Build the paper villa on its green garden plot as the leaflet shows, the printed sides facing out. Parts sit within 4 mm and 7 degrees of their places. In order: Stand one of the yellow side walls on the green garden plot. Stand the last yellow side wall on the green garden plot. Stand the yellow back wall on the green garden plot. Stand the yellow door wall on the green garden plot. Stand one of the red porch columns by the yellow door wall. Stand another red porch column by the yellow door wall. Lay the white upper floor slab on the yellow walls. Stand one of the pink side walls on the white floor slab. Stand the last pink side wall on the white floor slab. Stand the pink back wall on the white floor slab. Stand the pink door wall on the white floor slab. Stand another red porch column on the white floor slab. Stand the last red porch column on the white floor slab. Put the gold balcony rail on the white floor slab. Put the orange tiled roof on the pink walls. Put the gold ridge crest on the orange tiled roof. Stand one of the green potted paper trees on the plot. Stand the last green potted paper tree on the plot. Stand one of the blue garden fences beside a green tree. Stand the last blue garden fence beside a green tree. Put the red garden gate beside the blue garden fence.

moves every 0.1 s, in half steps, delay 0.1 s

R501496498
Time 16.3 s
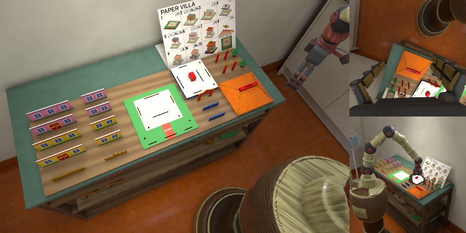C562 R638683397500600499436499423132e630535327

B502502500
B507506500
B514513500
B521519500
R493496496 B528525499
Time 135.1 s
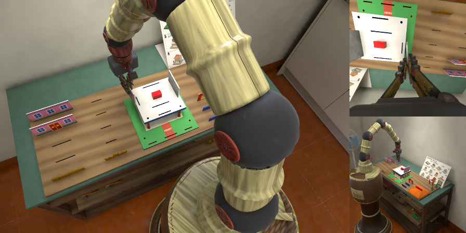C562 R469695385499600501414500448003e509548327

R535522492500516500500
R517532495
R506526498
R502510499
R501500498
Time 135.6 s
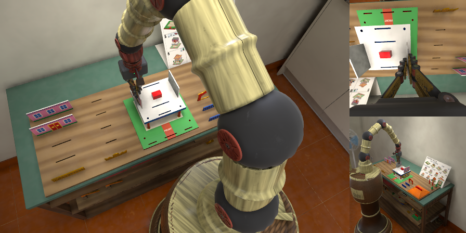C562 R475701384499600500409500458003e511549328

hold
hold
hold
hold
hold
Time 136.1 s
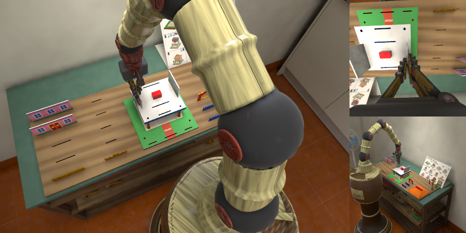C562 R475701384499600500409500458003e511549328

Re489502514
R499496498
hold
hold
hold
hold
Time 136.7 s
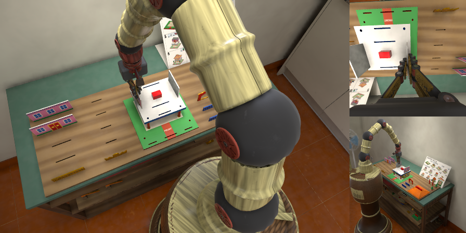C562 R475701384499600500409500458003e511548329

R499498498500502500500
R499500498
R499504498
R501504498
R501506498
R501506498
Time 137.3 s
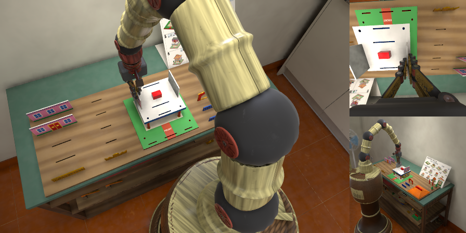C562 R475702384500600500409500458003e510549329

R501508496
R501506496
R501506496
hold
hold
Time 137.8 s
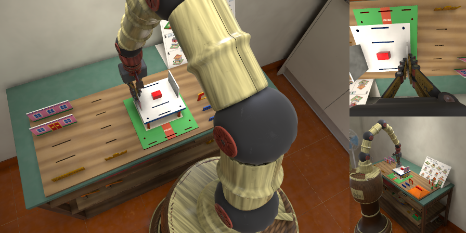C562 R475704384499600500409500458003e510550330

hold
R501498498500500500516
hold
hold
hold
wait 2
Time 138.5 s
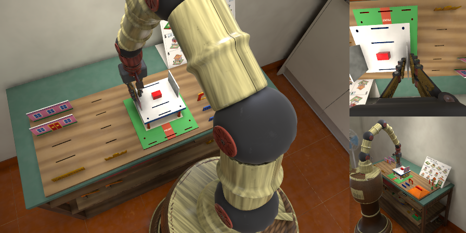C562 R475705384500600500409500458017e509551330

hold
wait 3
R501484498500500500506
R501470498
R500448500
R496436499
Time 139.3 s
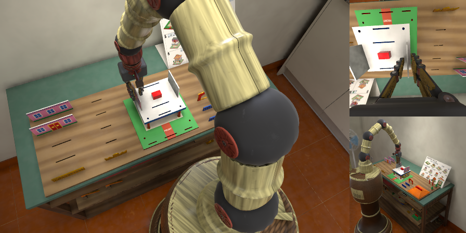C562 R475701383500600500409500458023e510549329

R479438498500502500500
R458456492500506500500
R428482488500516500500
R404500485500528500500
R388516481500544500500
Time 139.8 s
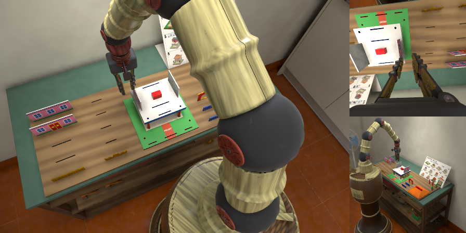C562 R467691383499600501407500463028e509545324

R382522481500556500500
R379524479498564501500
R380524481499566502500
R380524481501566502500
R382524481501566502500
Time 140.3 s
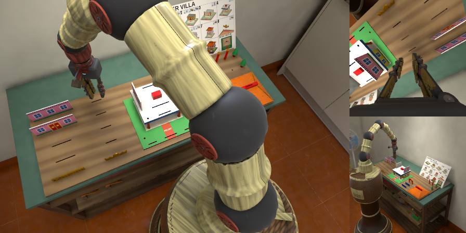C562 R434698378501600500401501515028e492555325

R380524481501566504500
R382526481501566504500
R380524481501564502500
R380524483501564502500
R380526483501562504500
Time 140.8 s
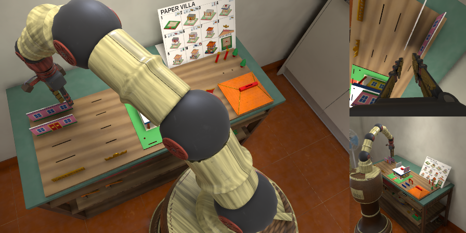C562 R407704374502600500421502562028e474570324

R383528486501558504500
R396534493499544504500
R413542501499530504500
R442548509501516502500
R466548512501508502500
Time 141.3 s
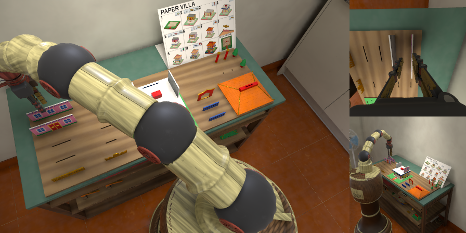C562 R378713371502600499455502589028e458594323

R488548510
R502548506
R506538500
R504526501
hold
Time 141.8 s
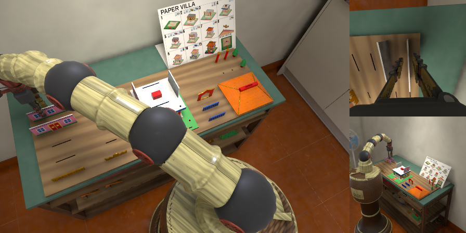C562 R374726372501600499458502591028e455609325

R504502501
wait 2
R504496499
hold
R506496498
hold
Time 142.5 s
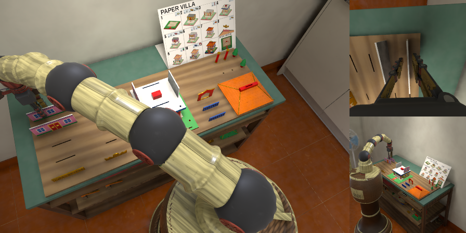C562 R373728373501600499458501591028e455610325

hold
R504494501
hold
hold
R504496501501500502472
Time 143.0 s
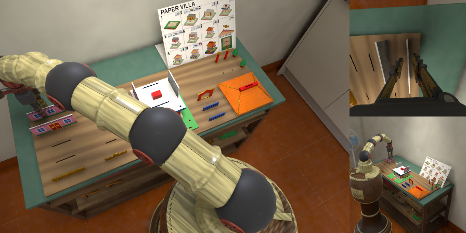C562 R374727373501600499458501591028e455609325

R505496503
R505496503500500500500
hold
hold
hold
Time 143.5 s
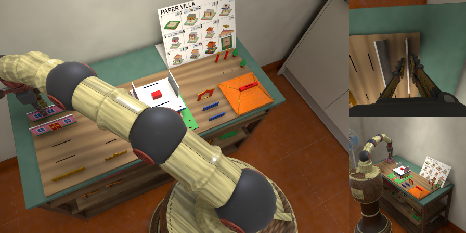C562 R374728373501600499458501591011e455610325

hold
hold
R504484499
R504470499
R509450502500498500500
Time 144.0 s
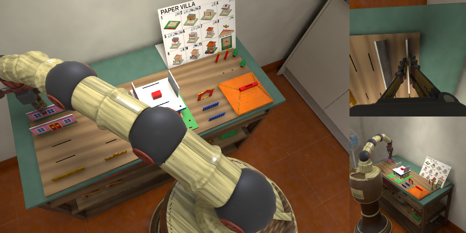C562 R374726373501600499458501591003e455609325

R518438503500494500500
R539428511500486500500
R561424517500476500500
R585432525500458500500
R598444529499444498500
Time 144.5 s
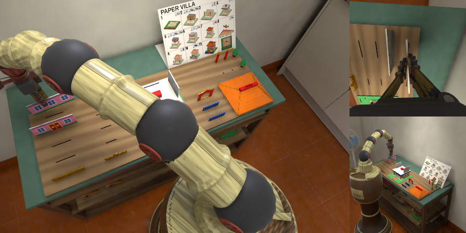C562 R382711376500600500447500585003e460593325

R596456530499434498500
R590464528499432498500
R582468524499430498500
R580470522499430498500
R580468524499430498500
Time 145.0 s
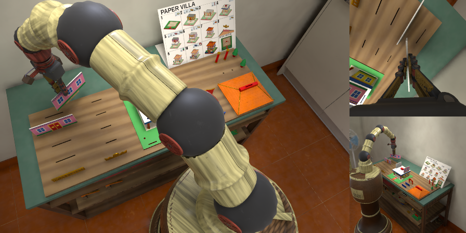C562 R402702382499600500412500547003e473574328

R583470526499432498500
R583468526501432498500
R583468526501430498500
R580468524500430500500
R580468524500430500500
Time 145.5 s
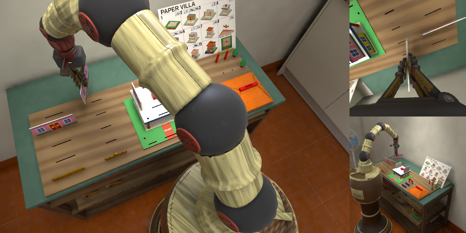C562 R424695389500600500402500483003e485563329

R580468524499430498500
R580470524501430498500
R580470524501432498500
R580470522499432498500
R580468522499430498500
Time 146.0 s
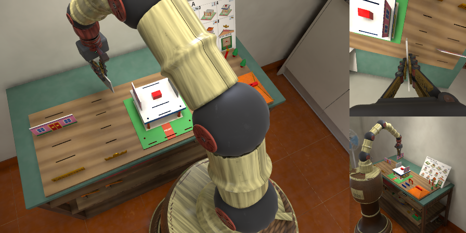C562 R444688395499600500429500430003e497555330

R580468522500430500500
R578468523502430499500
R580470522501430498500
R580470522501430498500
R580470522499430498500
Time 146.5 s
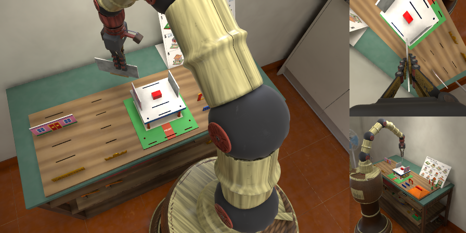C562 R463680401499600500482500402003e509548330

R586468525499432498500
R593472527499436498500
R593484525502448499500
R583504521502462499500
R563528515501476498500
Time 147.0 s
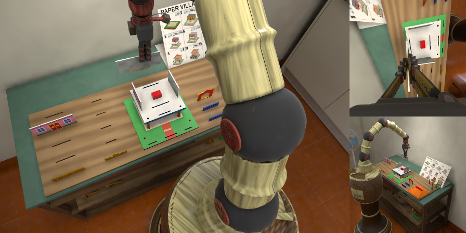C562 R485675408499600499534500406003e520543331

R541550511499486498500
R520570503499492498500
R509582495
R503578491
R503566489
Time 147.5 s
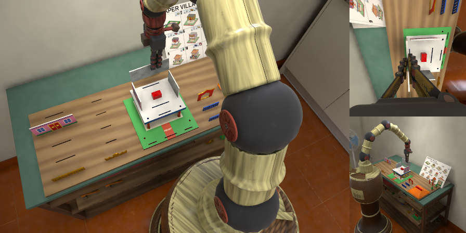C562 R493691410500600498543498410003e522550338

R502544493
R502530493
R501512496
hold
hold
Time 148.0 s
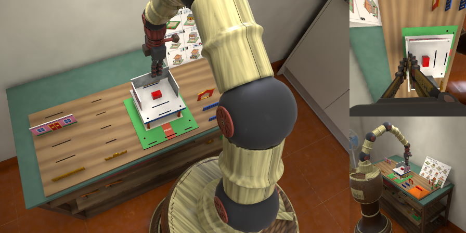C562 R494701409499600499543499410003e521555342

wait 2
R500494492
R500490487498500499500
R501488489
R503490495498500501500
R501494498
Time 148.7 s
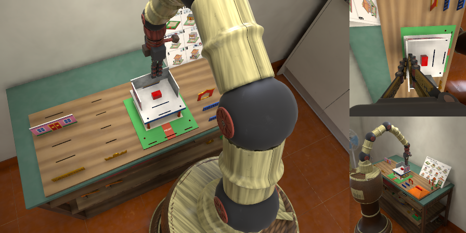C562 R493700408500600498543498410003e521554341

hold
hold
hold
hold
R498496494
hold
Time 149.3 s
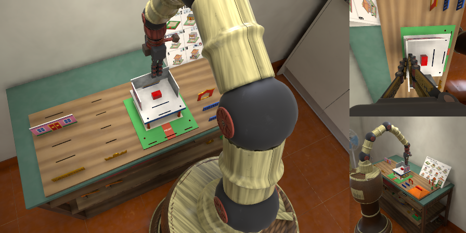C562 R494699408499600497543498410003e521554341

hold
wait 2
R504498499
hold
R501500498
R499502496
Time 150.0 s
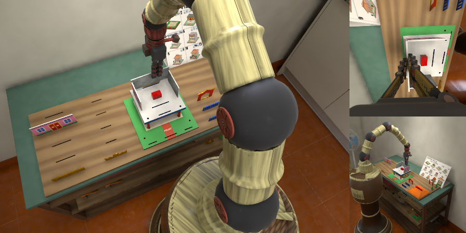C562 R494700408499600497543498410003e521554341

R499504496
R499506498
R501506498
R501508498
R501506496
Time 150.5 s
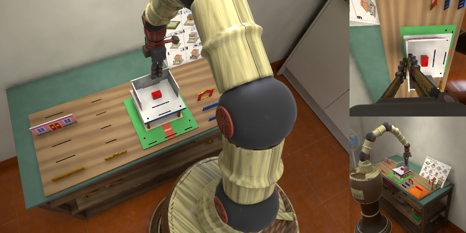C562 R493701408499600497543498410003e521555342

R501508496
hold
hold
hold
R503506495498500501516
hold
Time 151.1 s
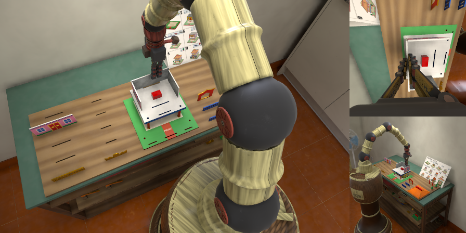C562 R493701408500600498542498409003e520556342

hold
hold
hold
hold
hold
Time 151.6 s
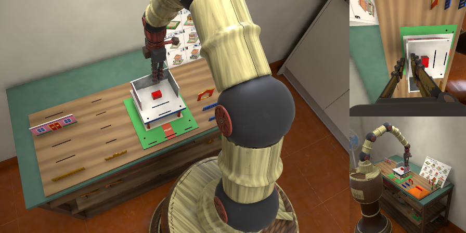C562 R494703408500600497542497410022e520556343

hold
R499498498
Re495500510
hold
hold
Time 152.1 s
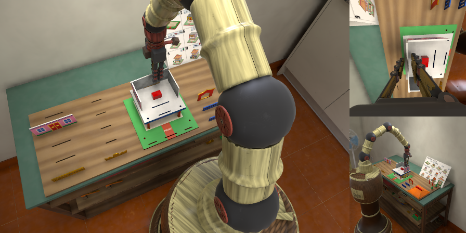C562 R494703408500600497542497409022e520556343

hold
R498490492
R493488492
R493488492
hold
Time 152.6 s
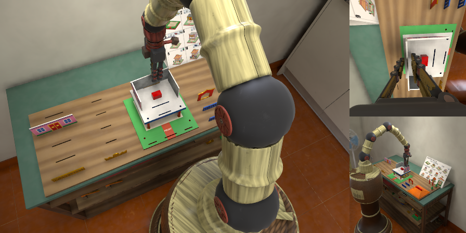C562 R493702407499600497542497409022e520555342

R501496498
hold
hold
hold
R499496496500500500478
hold
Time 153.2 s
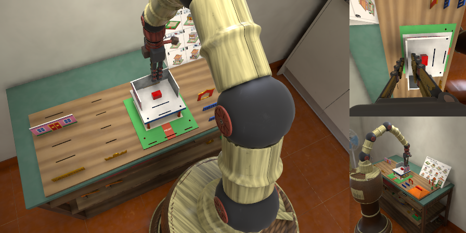C562 R493702407499600497542497409022e520555342

hold
hold
R501496498
hold
hold
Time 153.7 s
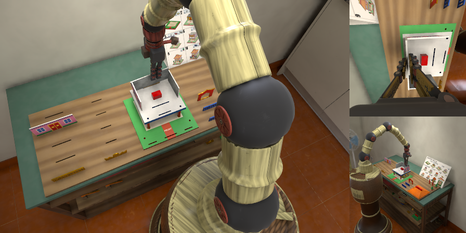C562 R493702407500600497542497410004e520555342

hold
hold
hold
hold
hold
R501488498
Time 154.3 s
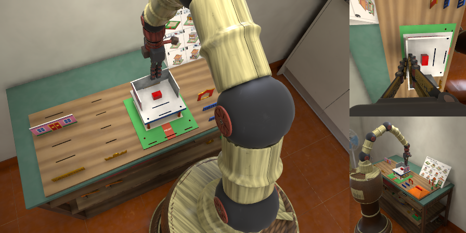C562 R493702407500600497542497409003e520555342

R501480498
R501480498
hold
hold
R499496498
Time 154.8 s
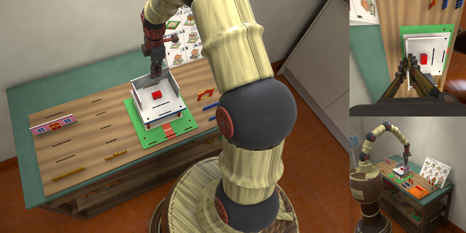C562 R493699407499600497542497409003e520554341

hold
hold
hold
R501498498500500506500
R501498498499500511500
R504500499498500513500
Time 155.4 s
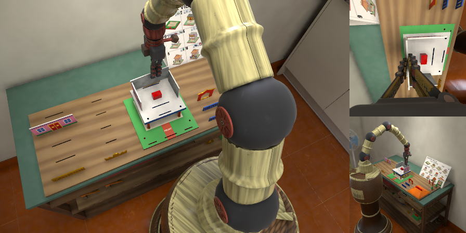C562 R493699407498600497543498410003e521554341

R504498499497500511500
R504498499498500509500
hold
hold
hold
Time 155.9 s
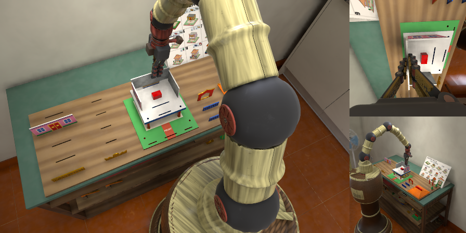C562 R493700407490599495543500410003e524554342

R499500498
R499504498
R499506498
R499504498
R501504496
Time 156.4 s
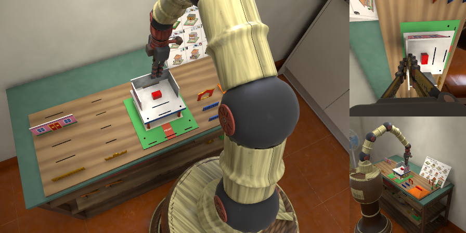C562 R493701408490599495543500410003e524555343

R501504496
R501508496
R501512496
R501518496
R501522496
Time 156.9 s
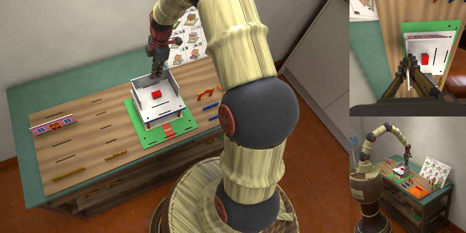C562 R493702408490599496543500410003e523555343

R501510496
hold
hold
R501502496
hold
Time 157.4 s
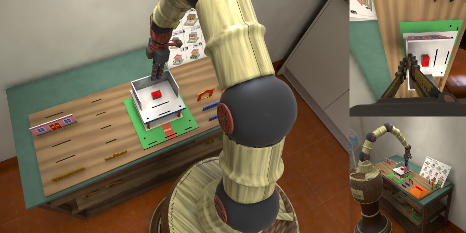C562 R493704408490599495542500409003e523557344

R501502496498500501516
hold
hold
hold
hold
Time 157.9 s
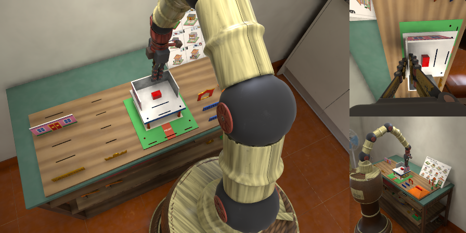C562 R493705407490599494542499409007e523557345

hold
hold
hold
hold
R499484498502500499506
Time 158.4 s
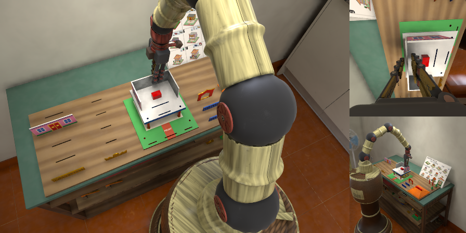C562 R493705407490599494542499409022e523557345

R499468498
R499444496
R496430495
R480430489
R463442480
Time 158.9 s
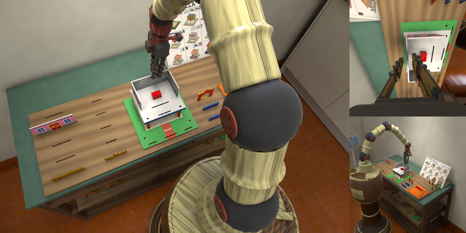C562 R493694407490599496542500409028e524551340

R434468467
R415488460499500498500
R402508452
R398516451501500498500
R399524448501500498500
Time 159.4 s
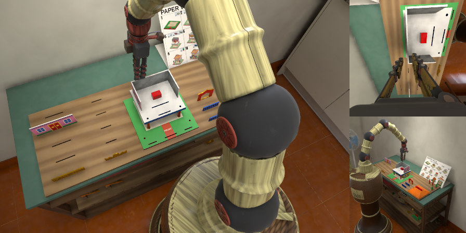C562 R474690399492600495542499409028e517548334

R400524450501500498500
R400524450501500498500
R398524451
R397524449501500498500
R398524451
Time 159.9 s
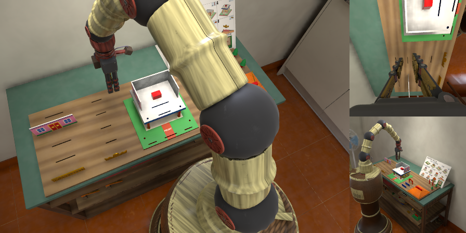C562 R451696388495600497542499409028e501553330

R398524451501500498500
R400524452
R399524453502500499500
R400524452502500499500
R400524452501500498500
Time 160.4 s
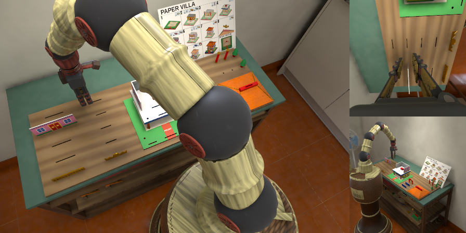C562 R422704375498600498542499409028e484562326

R400524452
R401528454
R408536456502500501500
R432548466
R454558478
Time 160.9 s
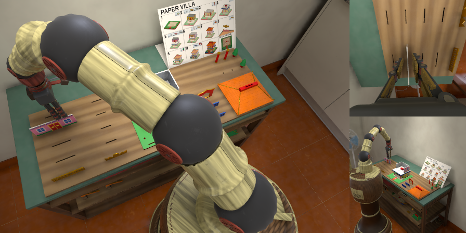C562 R397712363501600499542499409028e468575320

R481562491499500502500
R497558497
R504544501
R506528500
R502510501
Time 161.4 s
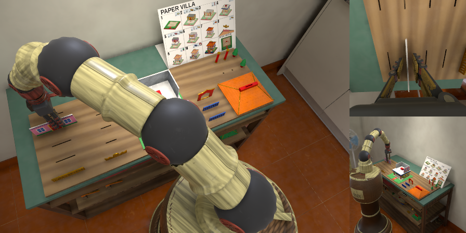C562 R393727361501600499542499409028e462587320

hold
hold
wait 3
R505496503
hold
hold
